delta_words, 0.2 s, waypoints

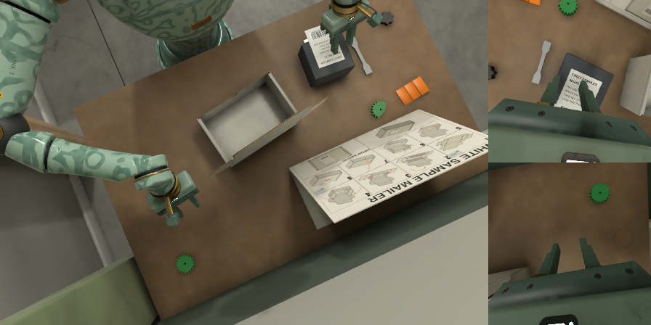R -139 953 -29, 24 89 -38, -84 0 -54, 38. L 269 945 406, 17 92 -35, -85 -4 -52, 37. Base. Camera 1051, 1 100 9, 100 -1 0

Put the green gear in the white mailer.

R left 4 down 11 near 54 tipnear 1 cw 1 tipright 1 L right 42 down 8 away 32 tipaway 1 cw 1
